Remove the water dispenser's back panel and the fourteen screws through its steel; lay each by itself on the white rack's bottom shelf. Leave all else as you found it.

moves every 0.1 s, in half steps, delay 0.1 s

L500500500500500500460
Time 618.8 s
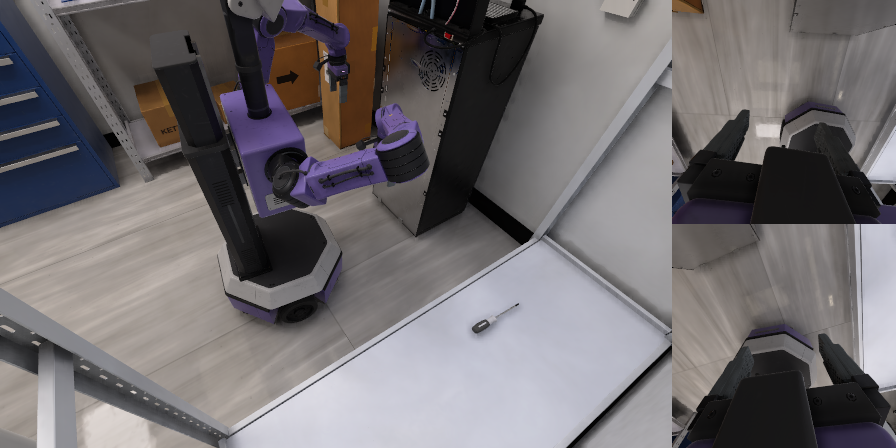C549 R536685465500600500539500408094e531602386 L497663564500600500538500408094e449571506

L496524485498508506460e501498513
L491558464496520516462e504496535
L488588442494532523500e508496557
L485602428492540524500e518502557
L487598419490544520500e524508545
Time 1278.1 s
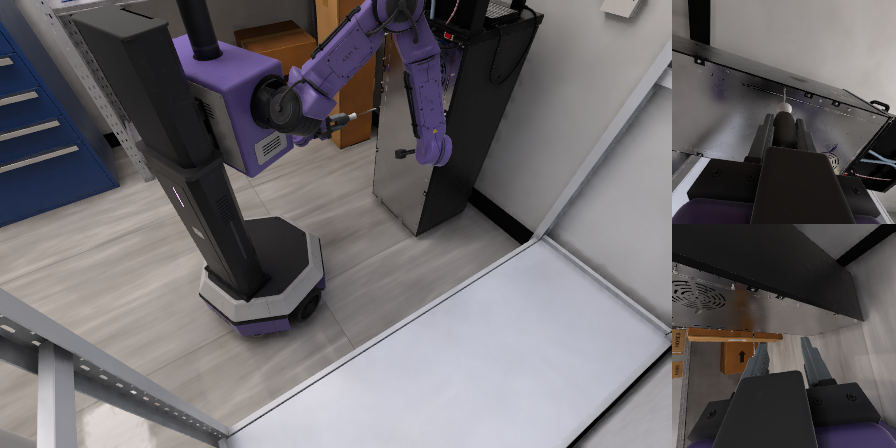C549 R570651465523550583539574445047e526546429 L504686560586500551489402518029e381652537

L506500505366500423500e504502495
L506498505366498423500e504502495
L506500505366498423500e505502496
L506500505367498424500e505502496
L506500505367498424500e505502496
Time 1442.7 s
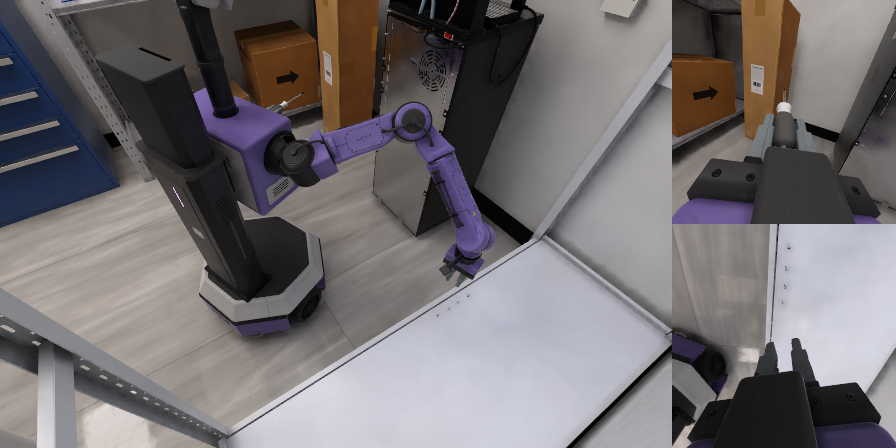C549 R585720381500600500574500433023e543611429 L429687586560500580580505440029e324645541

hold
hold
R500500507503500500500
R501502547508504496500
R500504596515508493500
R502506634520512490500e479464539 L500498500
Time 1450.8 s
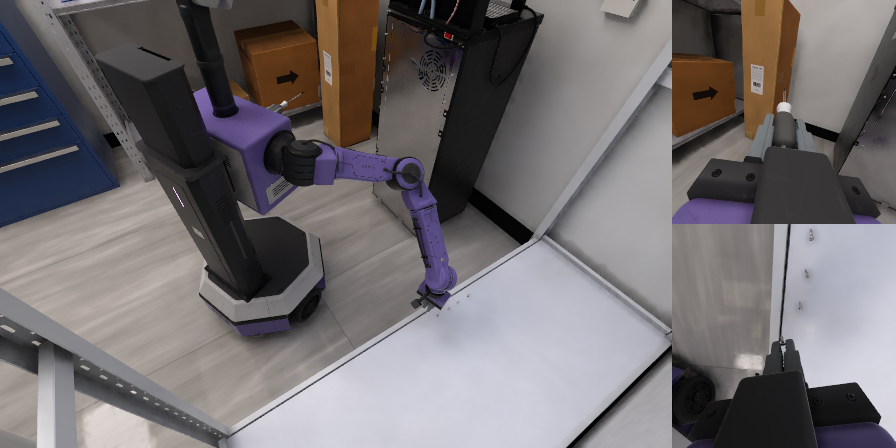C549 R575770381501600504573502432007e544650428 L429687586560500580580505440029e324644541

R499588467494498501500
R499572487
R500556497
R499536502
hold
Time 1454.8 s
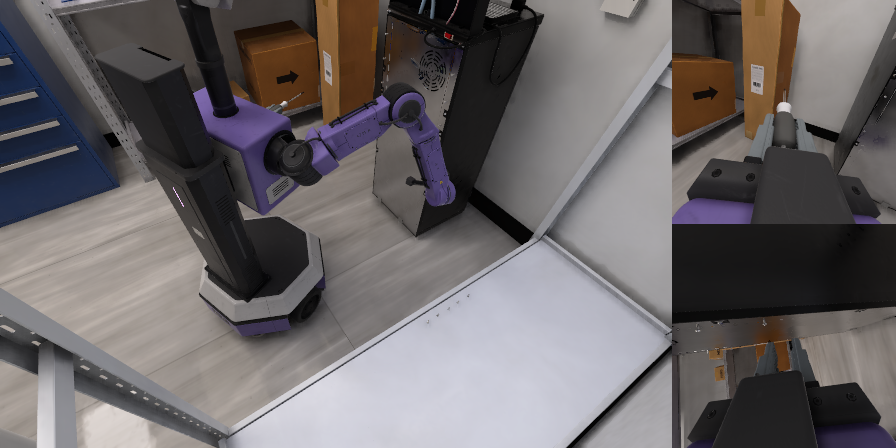C549 R583692491511526596515595472023e538604439 L429687586560500580580505440029e323645541

R503474534512506504500
hold
hold
hold
hold
R505506528
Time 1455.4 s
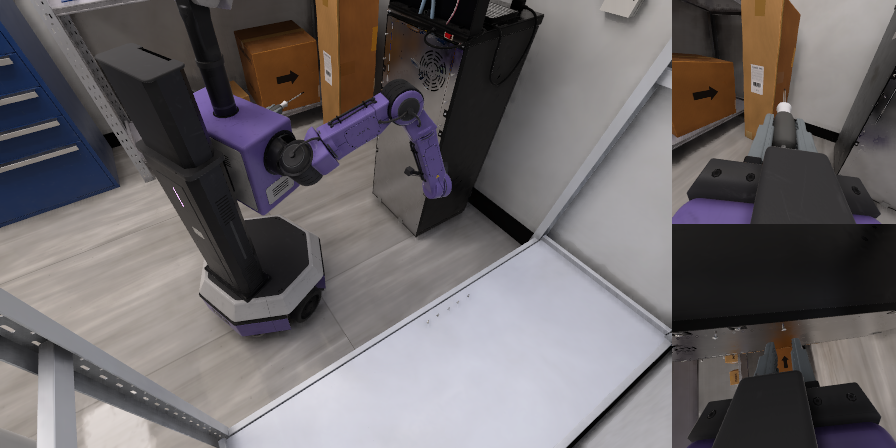C549 R584688497515519597512597479023e537603440 L429687586560500580580505440029e323645541

R509512553
R510514564
R507512555
R505508538
R504504525
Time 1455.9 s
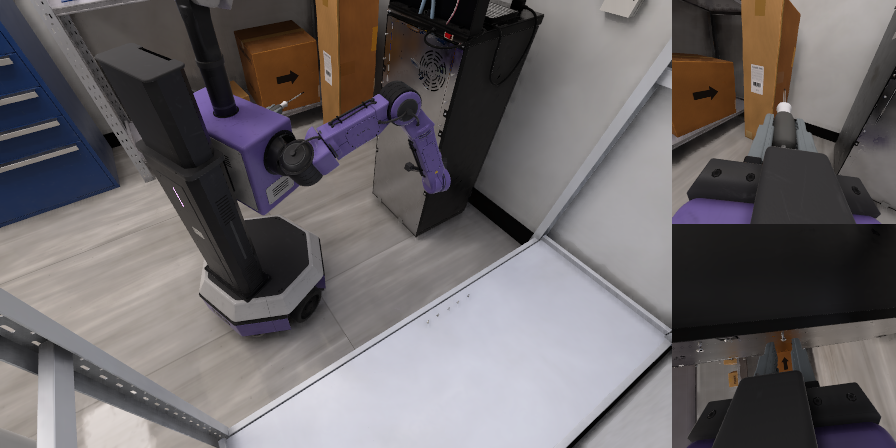C549 R585690506514519597512597479023e537606444 L429687586560500580580505440029e323644541

R502504514
hold
hold
hold
hold
R500498500501500498477
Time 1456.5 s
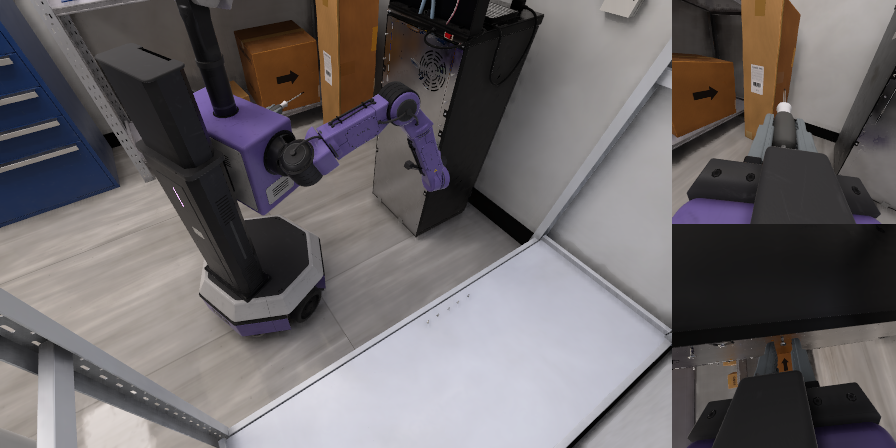C549 R585690509515519597512597479023e536607446 L429687586560500580580505440029e323644541

hold
hold
R500498500500500500500
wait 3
R498500499
R497500498
R494500495
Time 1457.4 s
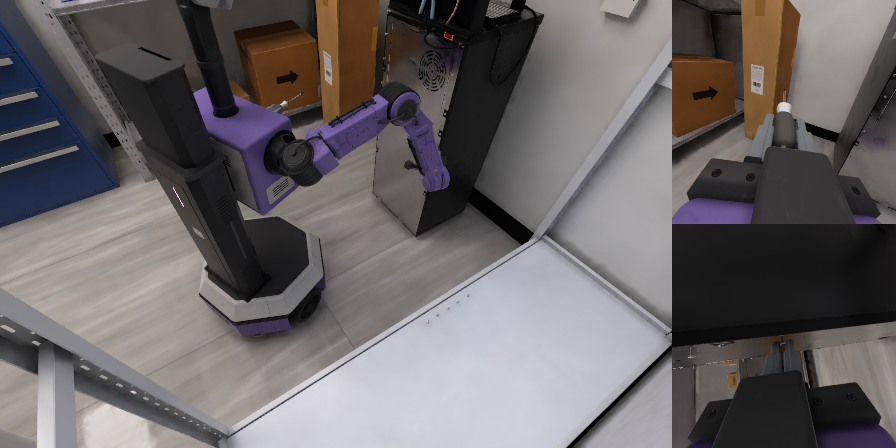C549 R585690509515519597513597479007e536607446 L429687586560500580580505440029e323645541

hold
hold
hold
R498500499
hold
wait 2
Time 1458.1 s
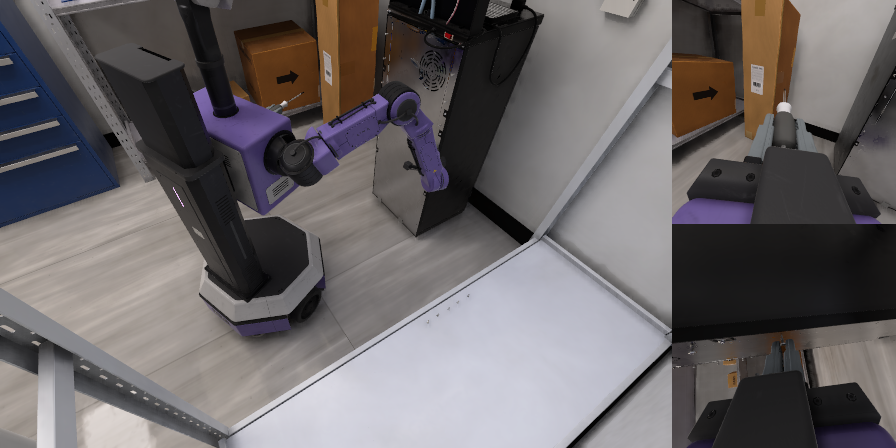C549 R584690508515519597513597479007e536606446 L429687586560500580580505440029e323645541

R487500493
R474500484
R457506464496500499500
R446516444491498499500
R454540417482494497500
R468562398474490499500
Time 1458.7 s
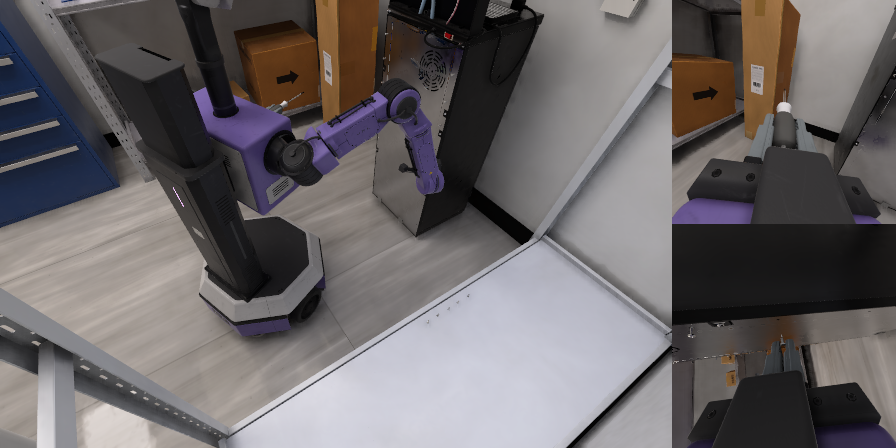C549 R579691504515521597513596477007e536604444 L429687586560500580580505440029e324645541

R483580384467488498500
R490588377462486498500
R494588375461488496500
R495588373461488496500e516530484
R495588373461488496500
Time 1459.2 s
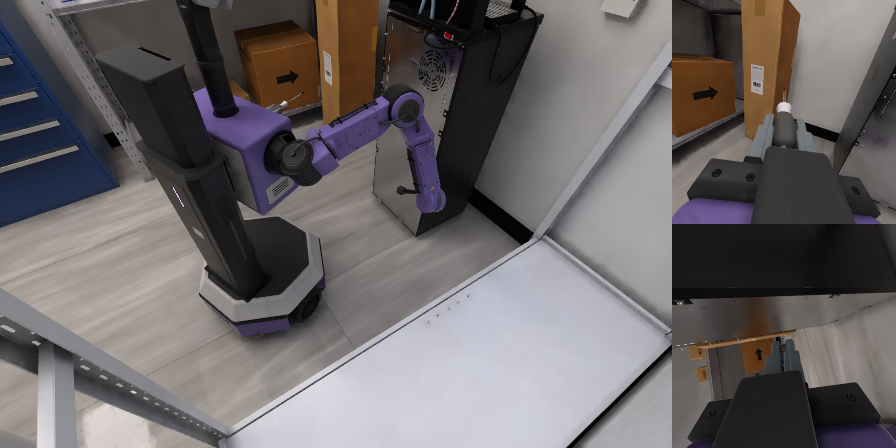C549 R575706482509540591517589459007e538606441 L429687586560500580580505440029e323644541

R495588370459486495500
R493588369459486495500
R490586370459488495500
R489584369461488496500
R489582369461488496500
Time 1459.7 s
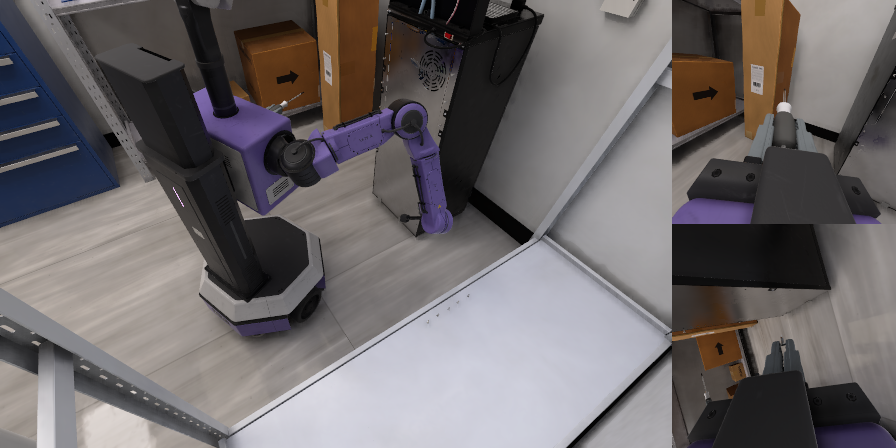C549 R574723456503563578525575438007e542614439 L429687586560500580580505440029e323645541

R488580366461488496500
R487578365459488495500
R483576362459488495500
R482574364459488495500
R481574363459488495500e508554481
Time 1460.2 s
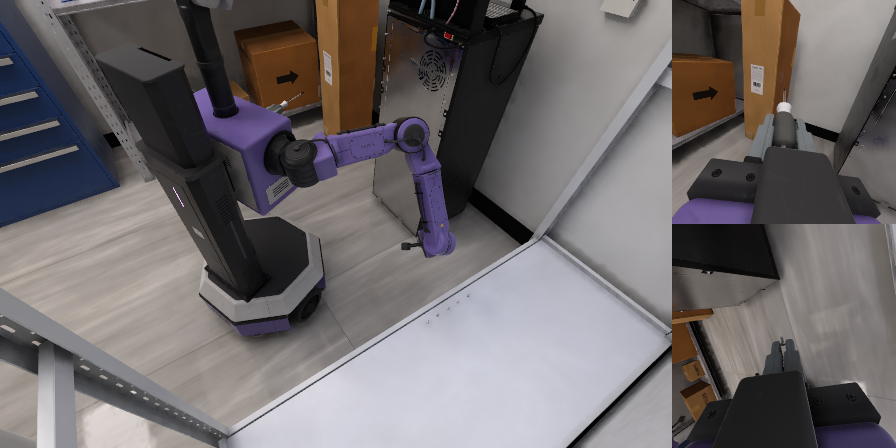C549 R572739430499581558532555423007e544625436 L429687586560500580580505440029e323645541

R481572363459486495500
R479570362459486495500
R480566360459488495500
R478566359457488494500
R477566360457488494500
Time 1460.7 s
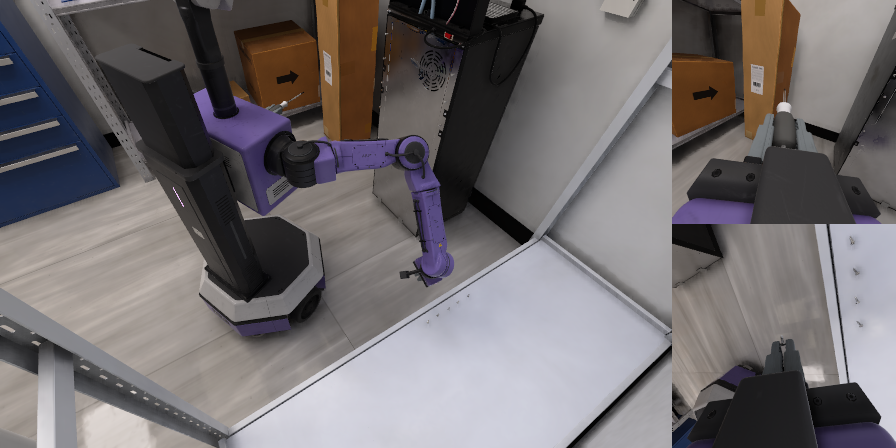C549 R568753403498594534541532415007e545637432 L429687586560500580580505440029e323645541

R477566360459488495500
R478570366459488495500
R481584386465490497500
R486598413474492496500
R492598450484496498500
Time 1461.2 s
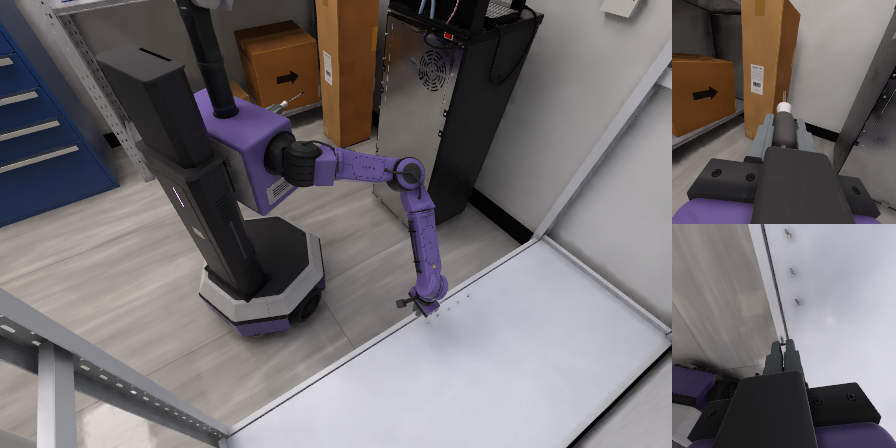C549 R564767376499600507549507413007e544652426 L429687586560500580580505440029e323645541

R496590475
R499572492
R498556499
R499536502
hold
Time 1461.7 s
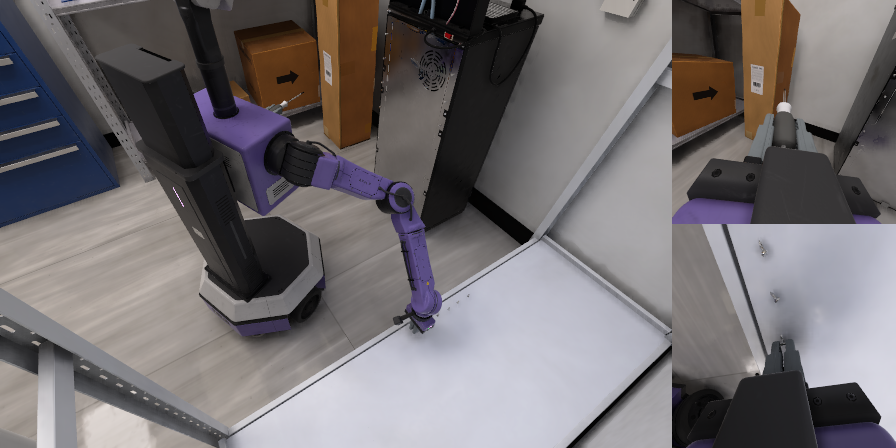C549 R563784369499600500551501414007e538667420 L429687586560500580580505440029e323645541

hold
hold
hold
R500500500500500500516
hold
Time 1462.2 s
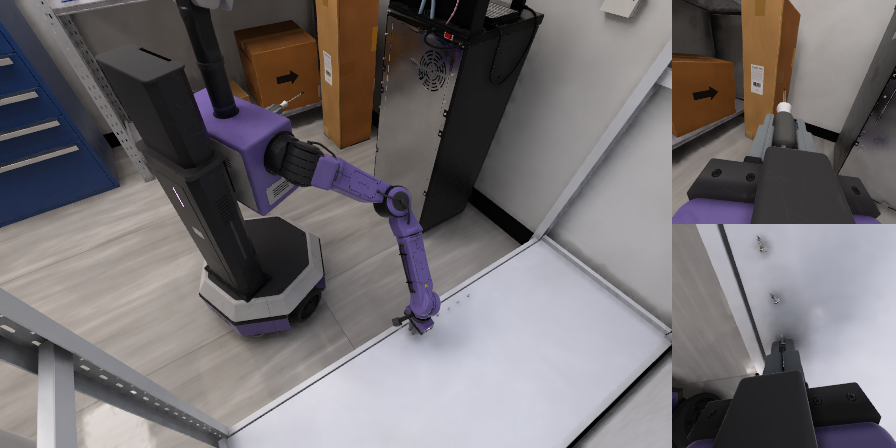C549 R563786369499600500551501414007e536669419 L429687586560500580580505440029e323645541

hold
hold
R502492501
R503454502e523452512
R503412510503500500500
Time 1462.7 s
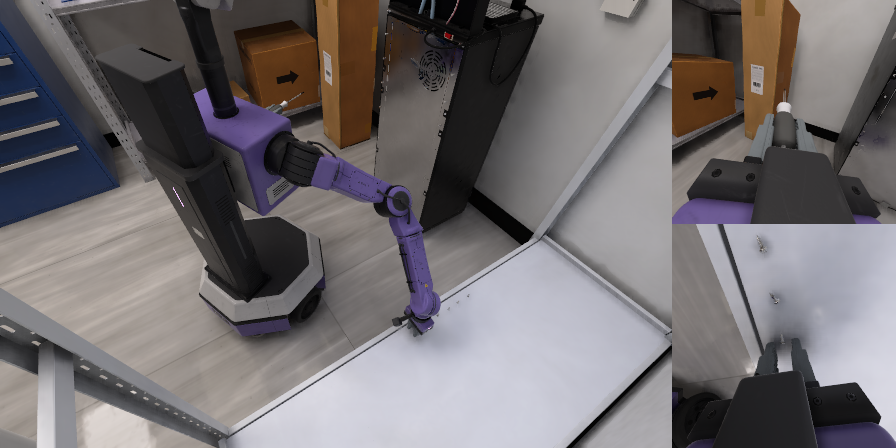C549 R563786369499600500551501414023e537669419 L429687586560500580580505440029e323645541

R509386536513504502500
R515384568525508506500
R523396595536512511500
R530408613542516513500
R533414622547516514500
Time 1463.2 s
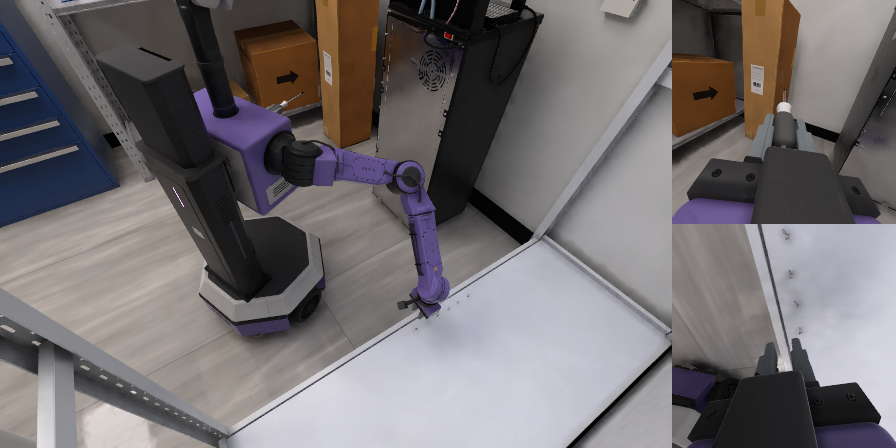C549 R566766380497599513547513413023e544651425 L429687586560500580580505440029e323645541

R535416626548516515500
R534416628549516513500
R535414629549516513500
R534412631549516513500e506444499
R534410628549516513500e505442494
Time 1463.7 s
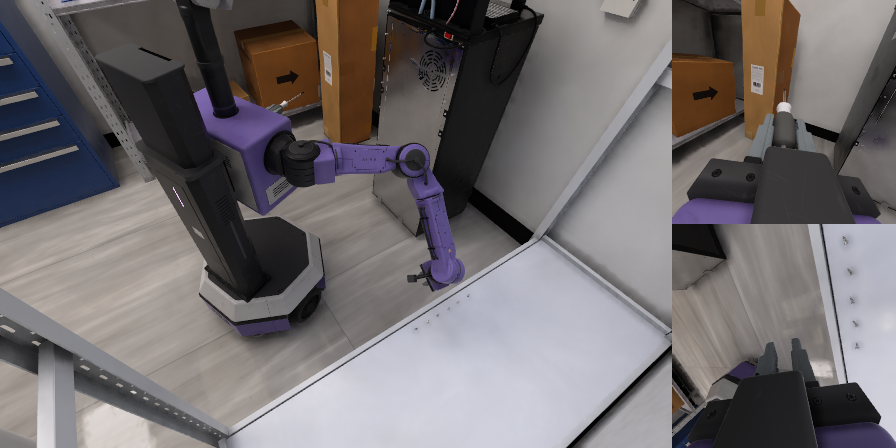C549 R572749404492589544535544417023e546639428 L429687586560500580580505440029e323645541

R531408628551516515500e501446496
R529406627551516515500e498448499
R527402628550516516500e498452499
R523398625549516513500
R522396624549516513500
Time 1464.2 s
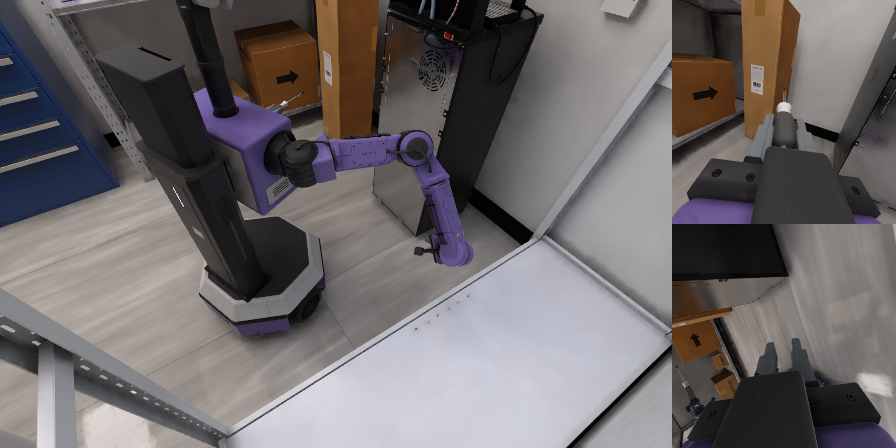C549 R578731429491569571521571433023e546628428 L429687586560500580580505440029e323645541

R520394623549516513500
R518392622549516513500
R515388619549516513500
R512386617549516513500
R509384615549516513500
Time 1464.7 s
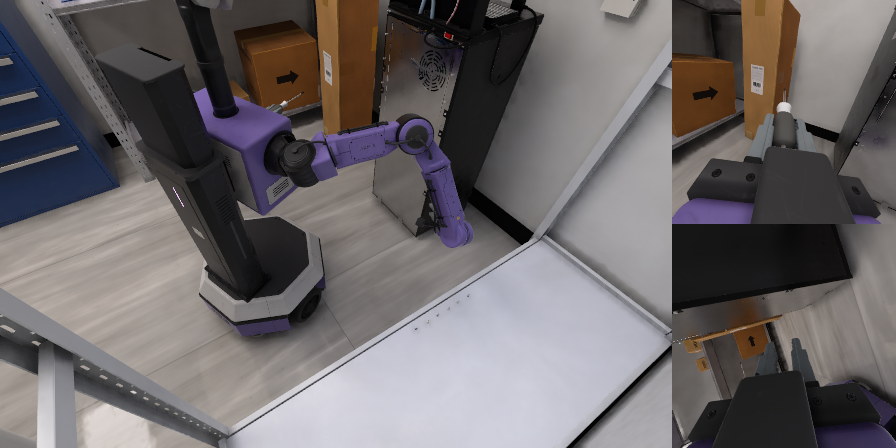C549 R581710454495542591507591458023e545618429 L429687586560500580580505440029e323645541

R507384613548516512500
R507384611547516514500
R507384611547516514500
R506384608548516512500e485458504
R504384607546516511500e485460504
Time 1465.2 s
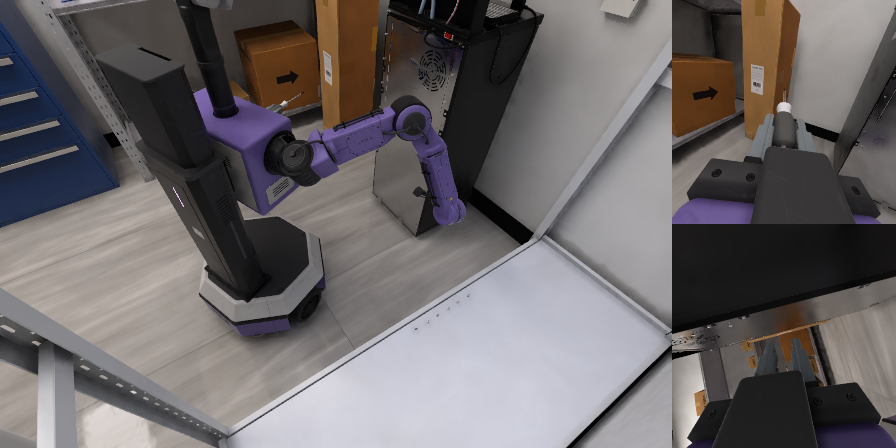C549 R583687476504511599495599489023e542608431 L429687586560500580580505440029e323645541

R505386602546514511500
R504396594541512512500
R506412578535512510500
R503442551523508506500
R500468527
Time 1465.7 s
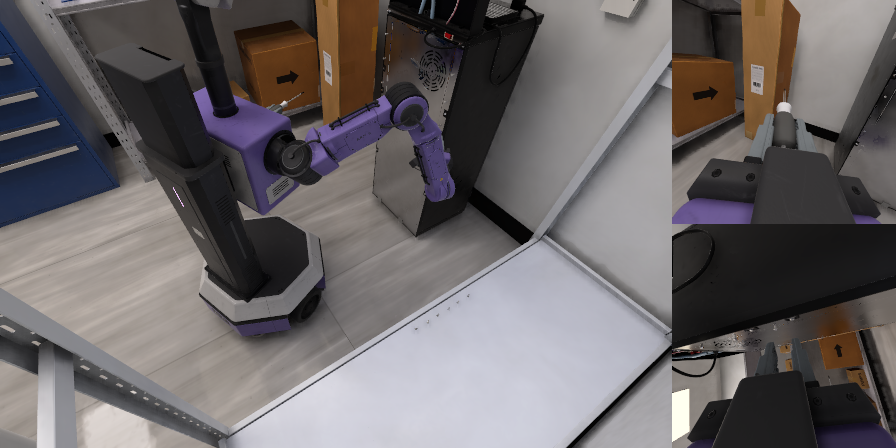C549 R584667495513484598488598518023e539601433 L429687586560500580580505440029e324644541

hold
hold
hold
hold
R505496528
R509492553
